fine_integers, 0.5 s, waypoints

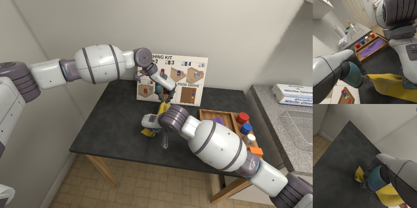R 536 129 48, 31 -8 -95, 23 97 -1, 0, tips 22 46 154, 28 65 155, 9 55 79. L 662 102 151, -1 -1 -100, -8 100 -1, 0, tips 22 -48 153, 25 -69 155, 9 -56 79. Base. Head 14 47. Camera 136 19 685, 66 16 -73, 24 -97 0
53597,12927,4779,3311,28017,-649,0,2197,4593,15381,2776,6514,15547,876,5549,7895,66188,10207,15113,1248,-31327,182,0,2192,-4827,15292,2459,-6854,15455,873,-5573,7851,0,0,0,2421,8171

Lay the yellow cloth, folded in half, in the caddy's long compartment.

49184,8795,14728,-1541,31261,8,39,2305,6533,14717,2836,4735,14861,877,5552,7884,66160,10184,15093,1245,-31322,176,57,2198,-5416,15100,2558,-6285,15259,872,-5628,7896,-4,0,1,2421,8171
